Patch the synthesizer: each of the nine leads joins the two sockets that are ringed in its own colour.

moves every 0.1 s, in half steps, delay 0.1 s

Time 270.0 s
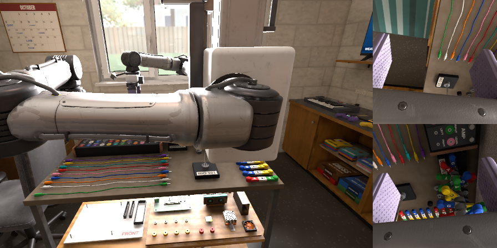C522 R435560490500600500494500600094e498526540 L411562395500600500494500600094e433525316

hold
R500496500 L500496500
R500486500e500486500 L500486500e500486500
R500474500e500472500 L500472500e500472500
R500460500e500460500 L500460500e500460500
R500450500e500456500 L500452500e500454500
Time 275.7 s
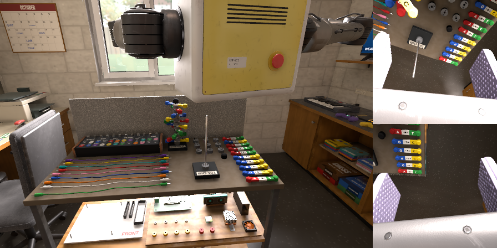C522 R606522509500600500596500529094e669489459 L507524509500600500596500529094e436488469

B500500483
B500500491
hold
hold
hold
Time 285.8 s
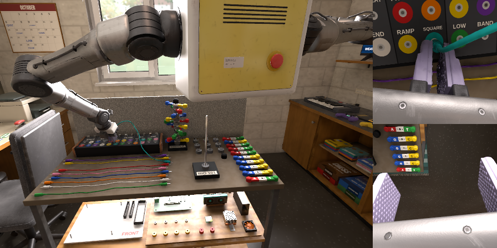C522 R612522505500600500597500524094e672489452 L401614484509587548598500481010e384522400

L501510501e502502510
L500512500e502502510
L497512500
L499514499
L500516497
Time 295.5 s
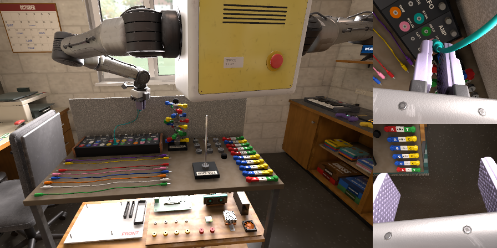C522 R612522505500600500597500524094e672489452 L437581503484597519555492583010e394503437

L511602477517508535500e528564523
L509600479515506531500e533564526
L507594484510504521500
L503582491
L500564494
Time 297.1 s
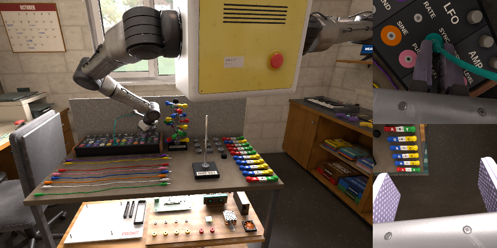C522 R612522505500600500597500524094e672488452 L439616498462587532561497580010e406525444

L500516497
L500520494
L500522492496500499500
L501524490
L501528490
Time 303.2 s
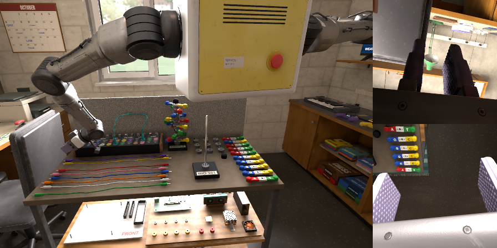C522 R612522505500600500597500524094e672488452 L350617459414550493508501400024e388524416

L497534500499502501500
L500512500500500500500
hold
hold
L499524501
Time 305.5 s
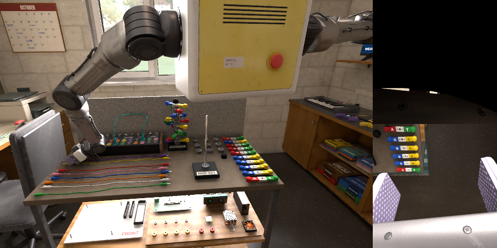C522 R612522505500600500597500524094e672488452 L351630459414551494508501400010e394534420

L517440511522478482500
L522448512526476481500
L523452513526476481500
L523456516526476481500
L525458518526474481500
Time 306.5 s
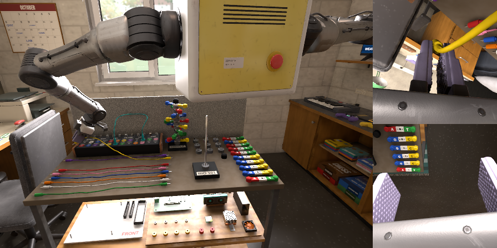C522 R612522505500600500597500524094e672488452 L363606466439579492550530419010e384517408

L532472522525476479500
L532474522525476479500
L533476520526476481500
L535476522526476481500
L535476522525476479500e495484487
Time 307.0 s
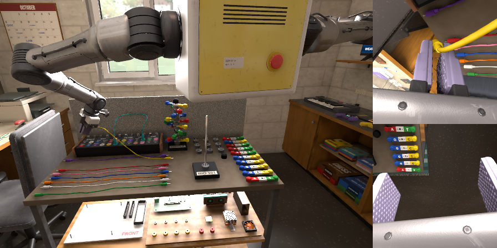C522 R612522505500600500597500524094e672488452 L372599472455589500571536440010e382513404

L533476520525476479500
L533478520528476479500
L533480520528476479500
L533480520526476481500
L535482522525476479500
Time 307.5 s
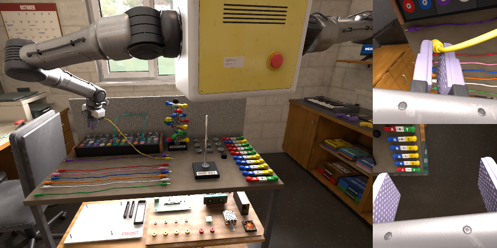C522 R612522505500600500597500524094e672488452 L381592478472595515590531468010e381510399

L536488520525476479500
L537498519526476481500
L536508520526476481500
L529522516528476479500
L523536511528476479500
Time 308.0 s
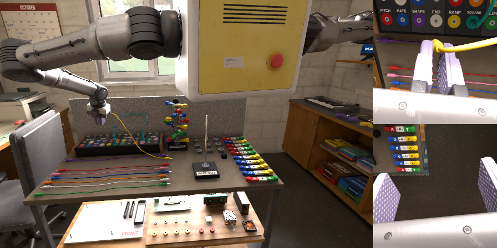C522 R612522505500600500597500524094e672488452 L391592483484593532598518495010e381512397

L516548504526476481500
L508558500524478481500
L503570500518484487500
L499576499510490493500
L500566500e510530521
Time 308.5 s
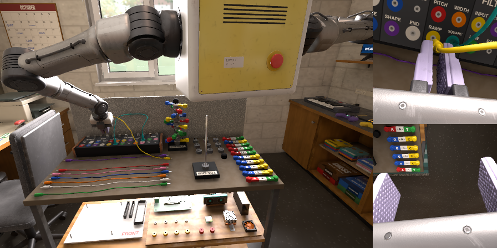C522 R612522505500600500597500524094e672488452 L393604484491588547599503515009e382518396

L500546500
L499524501
L499508499500500500500
hold
hold
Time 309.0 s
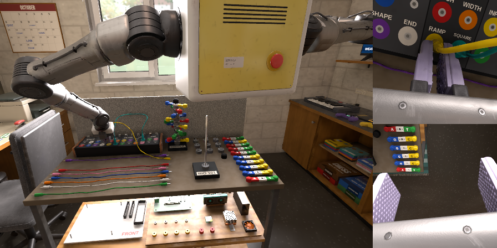C522 R612522505500600500597500524094e672488452 L393615484491587548599501516009e384523399

hold
hold
L500504500501502499500
L500510500503502497500
L500512500
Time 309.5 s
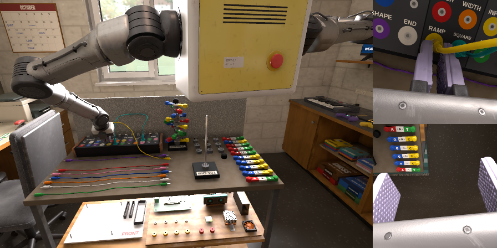C522 R612522505500600500597500524094e672488452 L393615484491587549599501516010e384523399

L500512500
L500512500
L500514500
L501516499497500500500
L503518497
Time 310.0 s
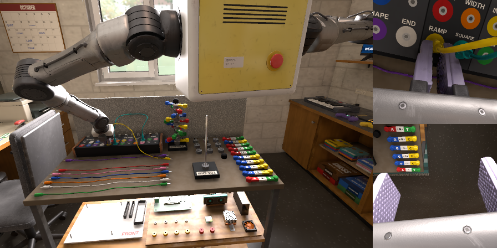C522 R612522505500600500597500524094e672488452 L393618484493587549599500515010e385525400

L503520494496500499500
L504526493
L505526491494500500500
L504524490
L504526490493500499500
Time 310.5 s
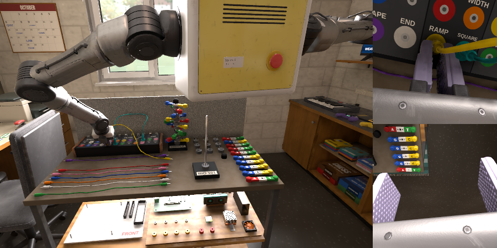C522 R611522505500600500597500524094e672488452 L393620484493587549599500515010e385526400

hold
hold
L503516494497500500500
L503506497499500501500
L501502499
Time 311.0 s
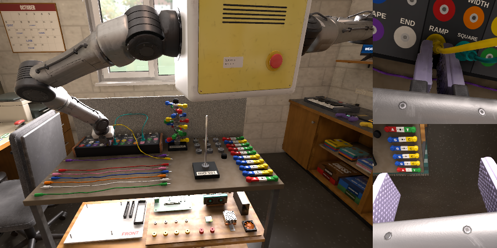C522 R611522505500600500597500524094e672488452 L393620484493587550599500515010e385526400

L500498500499500499511
hold
hold
hold
hold
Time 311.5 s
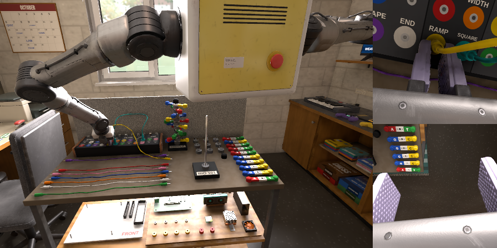C522 R612522505500600500597500524094e672488452 L393620484493587549599499515021e385526400

hold
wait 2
L501468496500500500503
L503436491499498499500
L501414487493492493500
L505412486487486485500
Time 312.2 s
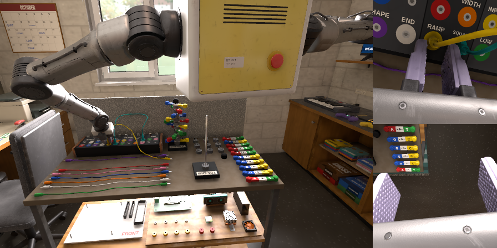C522 R612522505500600500597500524094e672488452 L394613483493587549599499516023e383522398

L511416488482482478500
L517426488479480475500
L531438488478480474500
L548452485478480474500
L560474486478478474500e499490513
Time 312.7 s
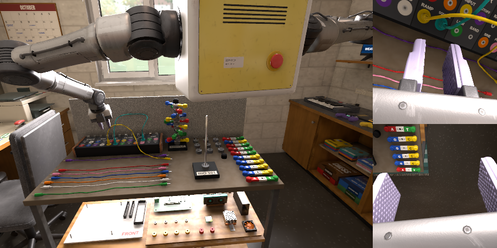C522 R612522505500600500597500524094e672488452 L397593479502594534594486532024e380512392

L566496485478478474500
L568510490478478474500
L568520490477478472500
L566522491478478474500
L565522493478480474500
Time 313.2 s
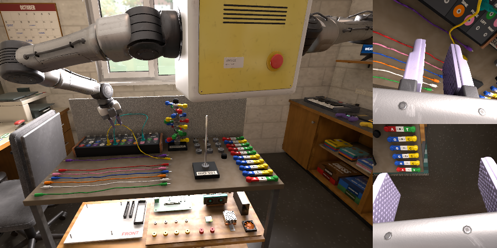C522 R612522505500600500597500524094e672488452 L414592475520597517580474553024e381512397

L565522493478480474500
L565522493478478474500
L566520491478478474500
L563520491479478475500
L562522493479480475500e512524525
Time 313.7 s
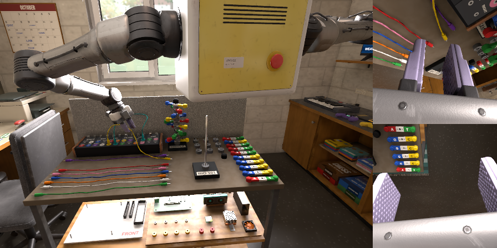C522 R612522505500600500597500524094e672488452 L431597473540592504562470573024e383519404

L563522494478480474500e512524525
L563522494478478474500
L562522493478478474500
L561522491479478475500
L561522494479478475500
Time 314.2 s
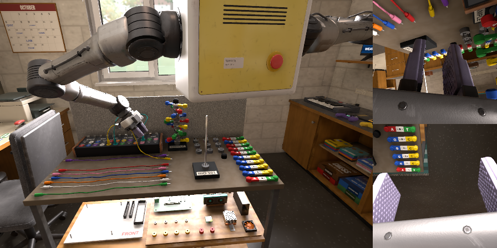C522 R612522505500600500597500524094e672488452 L447603471560580496540475588024e387526409

L561524494478478474500
L561528494478480474500
L558530494478480474500
L555534494479478475500
L551540493479478475500
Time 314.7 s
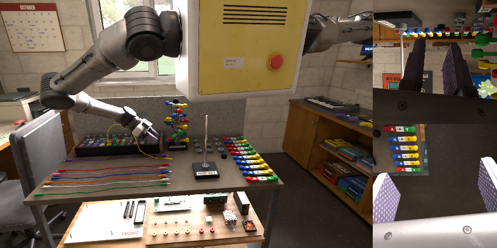C522 R612522505500600500597500524094e672488452 L462610469577563494517487598024e392537412

L549546494481480476500
L541550495487488485500
L532548495494494495500e527534509
L517530497499498499500e516516507
L504512498e506504503
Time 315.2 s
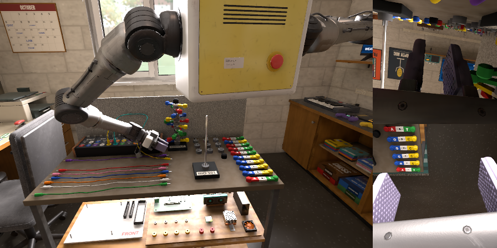C522 R612522505500600500597500524094e672488452 L474621467587550498503500600024e400549412

hold
hold
L501524499500494500504
L501548496500488500500
L501554493500490500500
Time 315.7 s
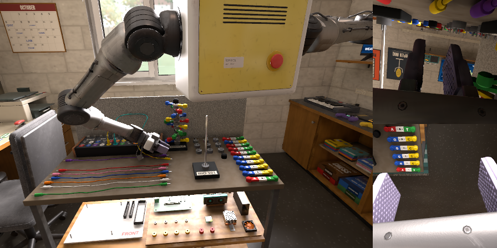C522 R612522505500600500597500524094e672488452 L474624467587550499501500600024e402551412

L500542497500494500500
L499522501
L499508501
L499504499501500501472
hold
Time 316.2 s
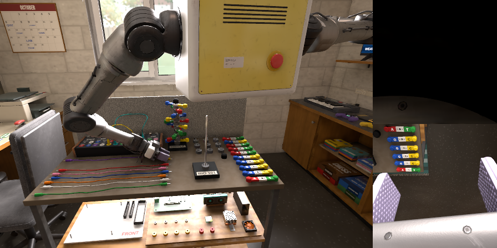C522 R612522505500600500597500524094e672488452 L475633467587549504496500600028e406556411

hold
hold
hold
hold
hold
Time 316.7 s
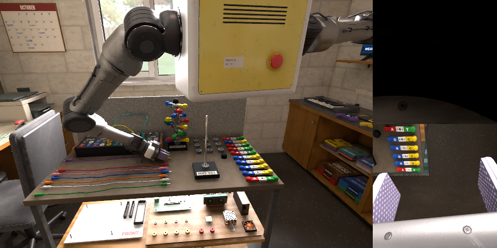C522 R612522505500600500597500524094e672488452 L474633466587549504496500600010e405556410

hold
L493472502502500504500
L482440505502502510500
L465412511503506520500
L454404517506512528500e441404519
L447404524509514534500
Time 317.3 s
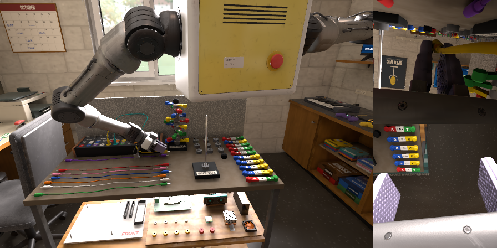C522 R612522505500600500597500524094e672488452 L470620468582558503499497600010e398547410

L441412530510514537500
L436422536508514538500
L432428540510514537500
L428434544510512537500
L426438543510512537500
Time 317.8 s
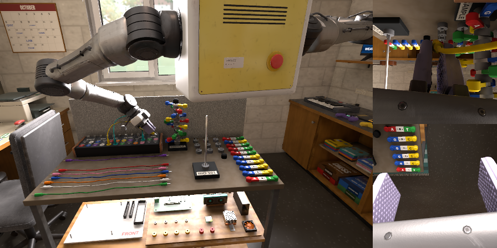C522 R612522505500600500597500524094e672488452 L454599477559581501513490599010e388525415

L428440544508514538500
L428440544508514538500e495450520
L426442546511514538500
L426442546511512538500
L429444543508512538500
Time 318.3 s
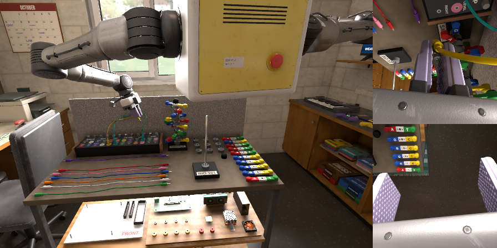C522 R612522505500600500597500524094e672488452 L433582490526596504530488595010e386510419

L429444543508514538500
L428446544510514537500
L426452543510512537500
L432474540510512537500
L440506534508512535500e508490521
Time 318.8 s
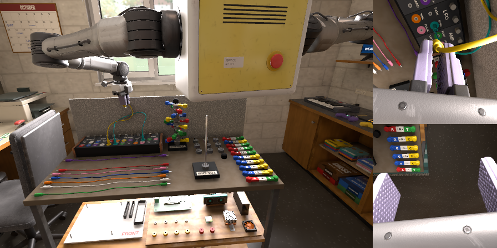C522 R612522505500600500597500524094e672488452 L416570500498599510542492590010e386504422

L468552519509512534500
L493586504511512535500
L510608495510514537500
L511612494510514537500
L508614497508510529500e528556532
